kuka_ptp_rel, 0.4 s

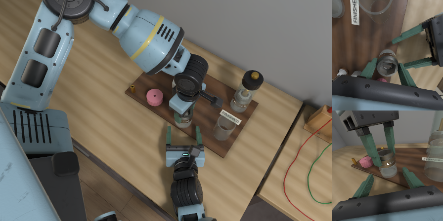R joints 79 2 -78 90 -153 26 24, 468 253 42, 32 91 -27, 94 -33 0, 80. L joints -19 140 30 107 118 -57 161, 488 298 77, -1 0 -100, -87 -50 1, 57. Torso joints 403. Base. Camera 310 -16 774, 16 43 -89, 94 -33 1

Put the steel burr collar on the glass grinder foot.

R: PTP_REL {A1 1.57, A2 -4.60, A3 -0.63, A4 -7.11, A5 1.85, A6 -2.31, A7 -1.33}
L: GRIP(46.0)
